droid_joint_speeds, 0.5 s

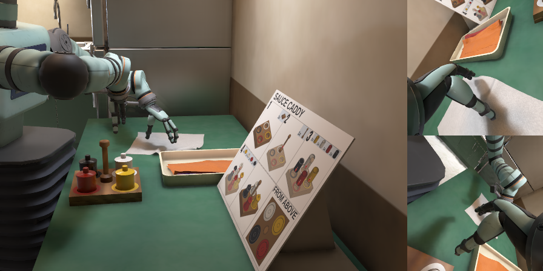R joints 89 44 -78 120 105 -55 7, 341 39 133, 0 1 -100, -17 99 1, 81, tips 13 -10 103, 18 87 105, 3 89 105. L joints 26 62 -32 132 60 -81 66, 426 212 45, 2 0 -100, -94 34 -2, 81, tips 13 11 103, 18 -89 104, 4 -90 105. Torso joints 220. Base. Camera 733 -1150 483, -11 95 -29, 99 12 1

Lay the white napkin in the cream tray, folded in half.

[0.04, -0.21, -0.04, -0.13, -0.14, 0.02, 0.17, 0.00, 0.000, 0.000, 0.000, 0.000, 0.000, 0.000, 0.000, 0.000, 0.000, 0.09, 0.25, 0.02, -0.37, 0.59, 0.63, -1.20, 0.00, 0.000, 0.000, 0.000, 0.000, 0.000, 0.000, 0.000, 0.000, 0.000, 0.000, 0.000, 0.000, 0.000]
